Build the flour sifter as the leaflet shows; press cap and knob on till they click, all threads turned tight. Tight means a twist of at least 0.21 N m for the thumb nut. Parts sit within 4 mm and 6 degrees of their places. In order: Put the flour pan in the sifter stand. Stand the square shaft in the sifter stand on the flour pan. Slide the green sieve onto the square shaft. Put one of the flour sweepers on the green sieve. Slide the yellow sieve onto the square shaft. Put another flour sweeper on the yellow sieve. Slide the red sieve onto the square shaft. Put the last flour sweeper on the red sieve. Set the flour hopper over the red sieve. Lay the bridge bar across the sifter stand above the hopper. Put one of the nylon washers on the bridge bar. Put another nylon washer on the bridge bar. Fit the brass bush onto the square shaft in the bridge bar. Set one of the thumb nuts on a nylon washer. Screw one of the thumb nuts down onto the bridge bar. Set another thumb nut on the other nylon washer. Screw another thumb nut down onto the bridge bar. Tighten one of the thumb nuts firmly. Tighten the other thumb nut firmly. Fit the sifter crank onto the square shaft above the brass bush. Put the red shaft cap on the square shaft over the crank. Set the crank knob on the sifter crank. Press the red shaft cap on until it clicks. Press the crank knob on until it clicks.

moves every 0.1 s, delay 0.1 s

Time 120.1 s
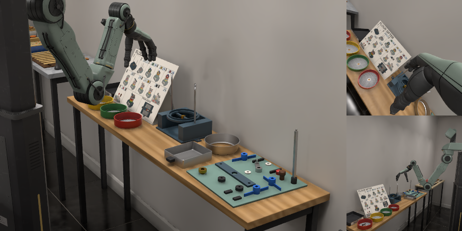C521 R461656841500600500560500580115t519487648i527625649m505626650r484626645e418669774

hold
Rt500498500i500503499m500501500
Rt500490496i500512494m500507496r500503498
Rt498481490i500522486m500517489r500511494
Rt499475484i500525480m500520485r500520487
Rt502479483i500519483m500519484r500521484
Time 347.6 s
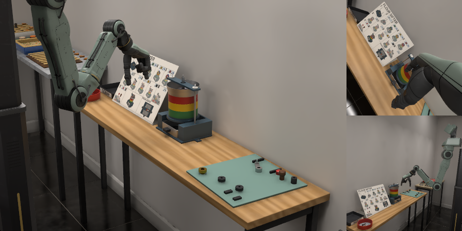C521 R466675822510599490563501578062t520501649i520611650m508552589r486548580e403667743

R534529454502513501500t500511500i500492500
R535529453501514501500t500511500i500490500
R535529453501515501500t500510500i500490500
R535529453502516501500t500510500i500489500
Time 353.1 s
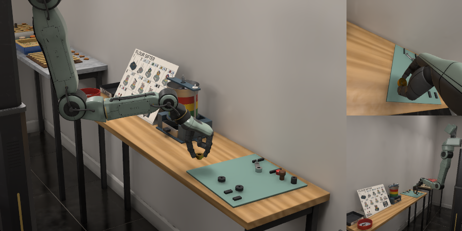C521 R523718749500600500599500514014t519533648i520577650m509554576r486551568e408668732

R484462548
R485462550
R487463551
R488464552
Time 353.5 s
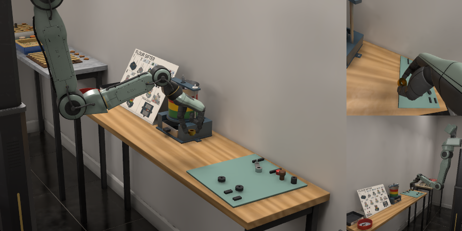C521 R517701770501600500599500514014t520533648i520578650m509554576r486551568e408667735

R489466553
R490466554
R491467554
R493468554
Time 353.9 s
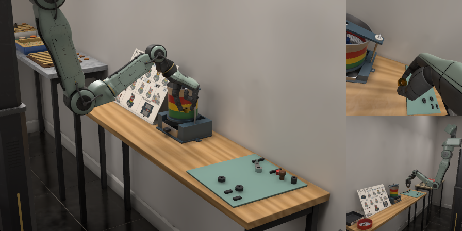C521 R512685796500600500599500514014t520533648i520578650m509554576r486551568e416665744

R495469556
R496469557
R497471556
R498472556
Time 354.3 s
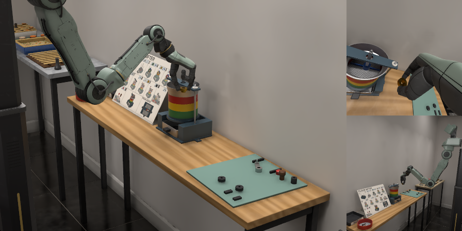C521 R510674818500600499599500514014t520533648i520578650m509554576r486551568e426659760

R500474557
R501477555
R501484547501500500500
R501492537
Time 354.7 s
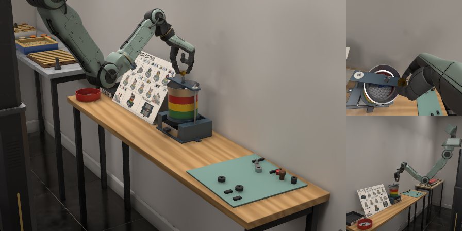C521 R511664842500600499599500514014t520533648i520578650m509554576r486551568e433649776

R500503521
R500510508
R500509501
hold
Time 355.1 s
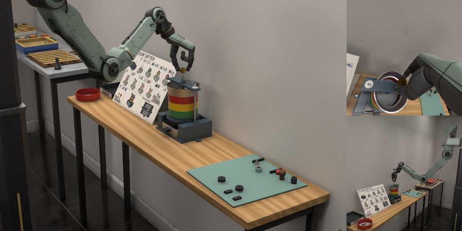C521 R511667848500600500599500514014t520533648i520578650m509554576r486551568e433647779

hold
hold
hold
R501500499
hold
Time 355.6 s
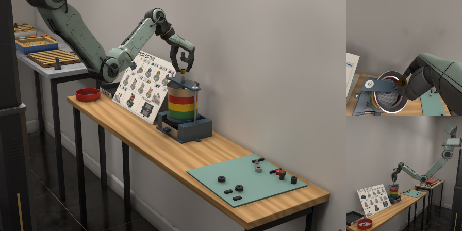C521 R511667848500600500599500514014t520533648i520578650m509554576r486551568e433647779

hold
hold
R499501500
R499503499499500498500
R500505499
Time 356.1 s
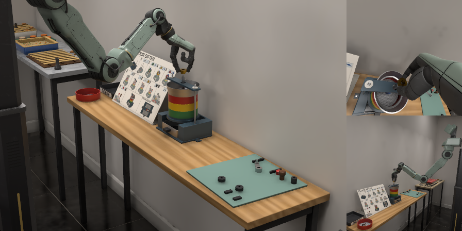C521 R511667848500600500599500514014t520533648i520578650m509554576r486551568e432648779

R500505500
R500505500
R500505500500500499500
R500505500
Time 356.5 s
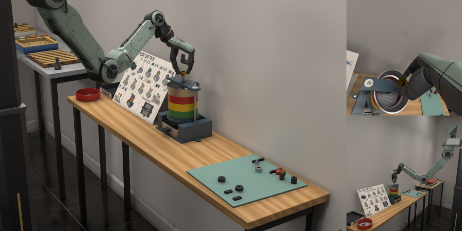C521 R511670847502600499599498514014t520533648i520578650m509554576r486551568e431649778

R499505500
R500505500
R500505500
R500504500
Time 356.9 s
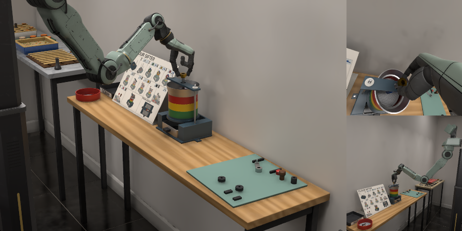C521 R511672847502600499599498514014t520533648i520578650m509554576r486551568e431649777

hold
hold
hold
R500503499
R500507499
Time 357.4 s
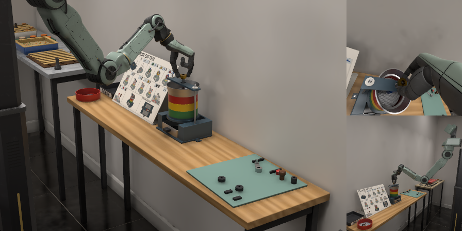C521 R511673847502600499599498514014t520533648i520578650m509554576r486551568e431650777

R500508500
R500506500
R499504500
hold
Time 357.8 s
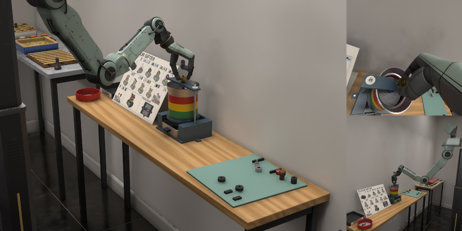C521 R511676847502600499599498514014t520533648i520578650m509554576r486551568e430650776

R500499500
hold
hold
hold
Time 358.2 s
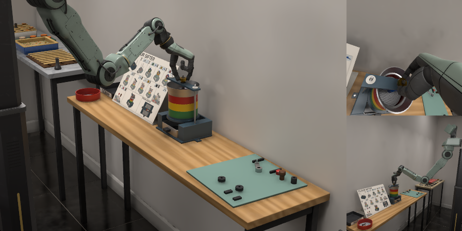C521 R511676847502600499599498514014t520533648i520578650m509554576r486551568e430650776

R500501500
R500503500
R500505500
R500505500
R500505499
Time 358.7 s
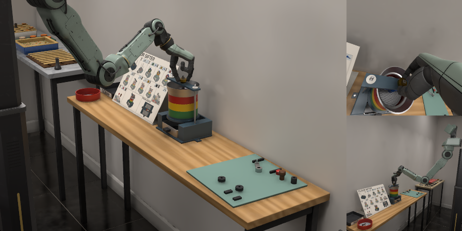C521 R511678847502600499599498514014t520533648i520578650m509554576r486551568e430651776

R500505499
hold
R500501500
hold
hold
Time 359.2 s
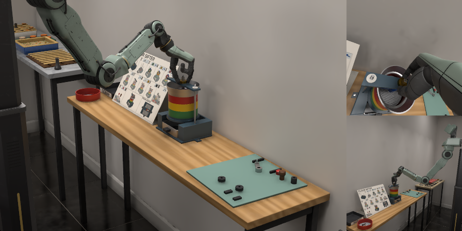C521 R511679847503600499599498514014t520533648i520578650m509554576r486551568e429651775

R500501500t500509498i501490497
Rt500503499i500497499
Rt500499500i500501500
hold
Ri500501500
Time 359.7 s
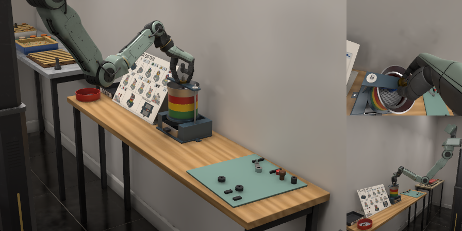C521 R511679847502600499599498514017t519531648i520579650m509554576r486551568e429651775

Rt501499500i500501500
Rt500497500i499503500
Rt501493500i499508500m500499504r500499503
Rt500492500i499509499m500500507r500498507
Rt500496500m500500507r500497508
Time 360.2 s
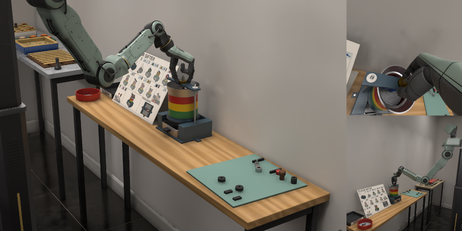C521 R511679847502600499599498514024t520526648i520585650m509553578r486551569e429651775

R500498500t500500501i500501500m499500507r500498508
R500487500m499499506
R500476500t500502500m500500503r500500503
R500473500m500500502
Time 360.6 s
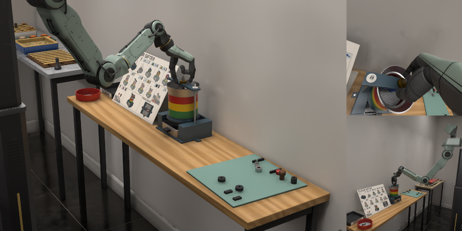C521 R511676847503600499599498514027t520525649i519588650m508553587r486548578e430650776

R500477500i500499500m500500502r500500501
R500487500500500500500i500499500
hold
Rm500500501
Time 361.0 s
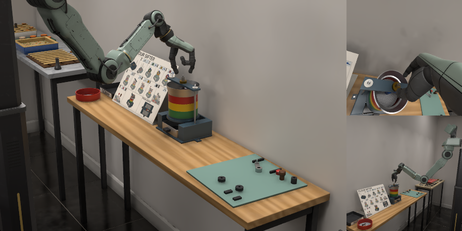C521 R511668847503600500599497514025t520526648i520587650m508553589r486548579e431649778

hold
R499500498
R494502488
R488507475
R484512461500499500500
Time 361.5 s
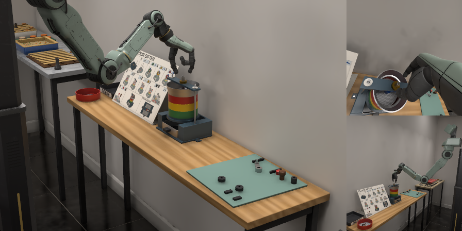C521 R509669844503600500599497514025t520526648i520587650m508552589r486548579e429652774

R484516450500498500500
R489520443500497501500
R496522441500497501500
R503524442499497501500
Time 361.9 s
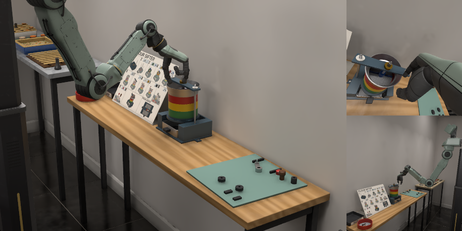C521 R503676822503600500598497517025t520526648i520587650m508552589r486548579e419662755

R509526443499496501500
R515527444499496500500
R519527446500496500500
R523526448500496500500
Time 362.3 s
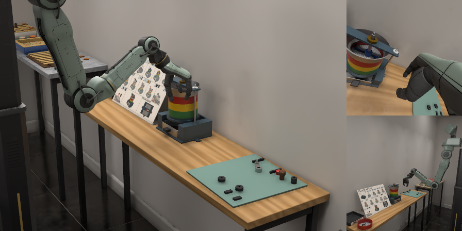C521 R508688797502600500597498523025t520526648i520587650m508552589r486548579e412666742

R525527448499496500500
R527527450499496500500
R528527451500496500500
R529527451500496500500
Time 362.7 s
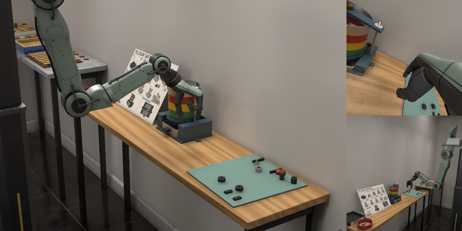C521 R519699774501600500595499530025t520526648i520587650m508552589r486548579e413667736

R529527450499496500500
R529527450499497500500
R528527450500497500500
R526527449500497500500
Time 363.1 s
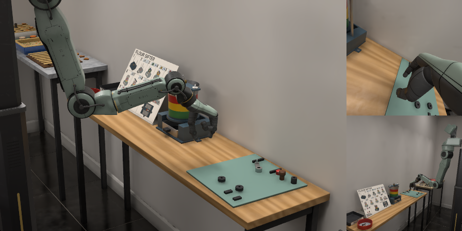C521 R531712752500600500594500535025t520526648i520587650m508552589r486548579e421665731

R524526449499498499500
R521524451499498499500
R518522455
R513517464
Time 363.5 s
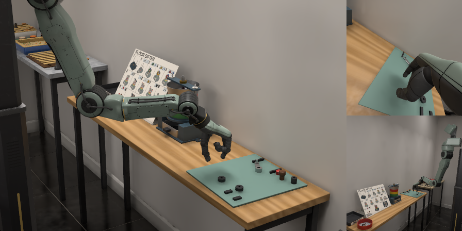C521 R541723730500600501592500539025t520526648i520587650m508552589r486548579e431661724

R508512475
R504506488
R501501497
R500499500
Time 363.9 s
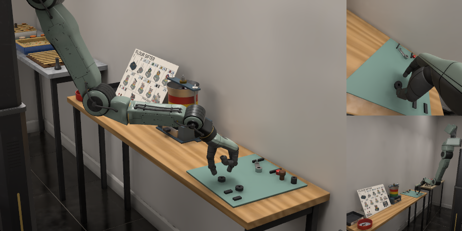C521 R544728721500600500592500539025t520526648i520587650m508552589r486548579e435660722

hold
hold
hold
hold
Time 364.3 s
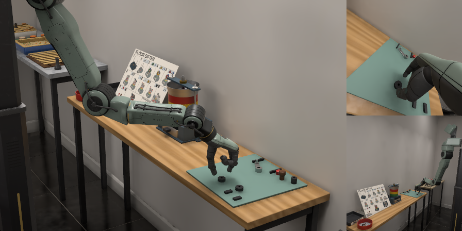C521 R544727720500600500592500539025t520526648i520587650m508552589r486548579e434660722

R500509501
R500518501
R500519501
R500513500
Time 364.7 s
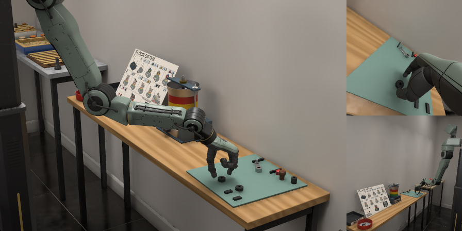C521 R544732721500600500592500539025t520526648i520587650m508552589r486548579e436659722

R500507500
hold
hold
Rt500501500i500498500
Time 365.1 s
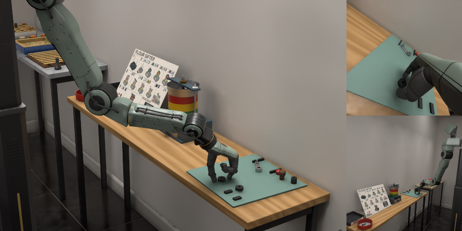C521 R544735721500600500592500539025t520526648i520587650m508552589r486548579e436659721

Rt500504500i500495500
hold
Rt500504500i501495500
Rt500503500i501495500
Rt500503500i501495500
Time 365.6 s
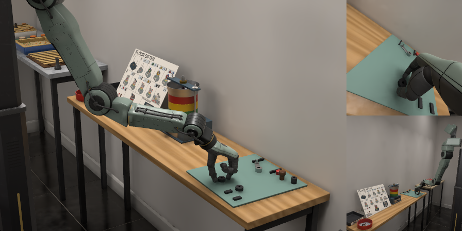C521 R544735721500600500592500539018t520530648i520582650m508552589r486548579e436659721

Rt500503500i500495500
Rt500504500i500495500
Rt499500500i500498500
Rt500503499i500497499m500500499
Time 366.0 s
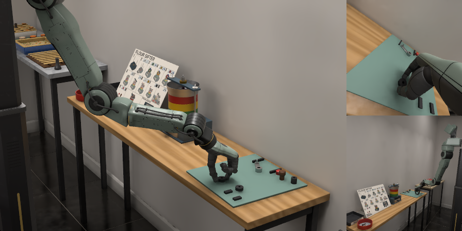C521 R544735721500600500592500539014t520532649i521577650m508552590r486548579e436659721

Rt500507498i501493498m500500497r500501497
Rt501510497i501491497m500500496r500500496
Rm500500496
Rt500509498i501490497m500500496r500500497
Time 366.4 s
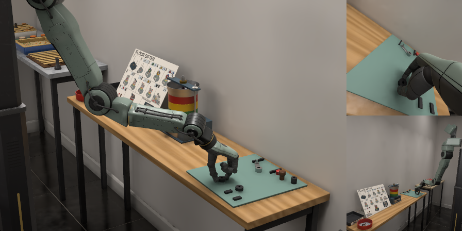C521 R544735721500600500592500539012t520534648i521576650m508553586r486548576e436659721

Ri501491498m500500496r500500497
Rm500500496r500500497
Rm500500496r500501497
R499498501m500500496r500501497
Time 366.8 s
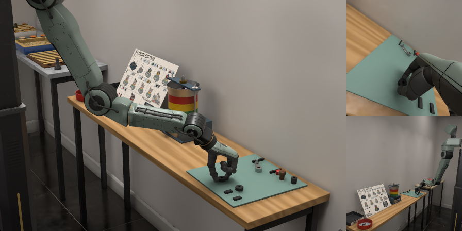C521 R544735721500600500592500539012t520534648i521576650m508553581r486548573e436659721

R499488503
R498476507m500500497r500501497
R496468519
R494465533m500501498r500501498
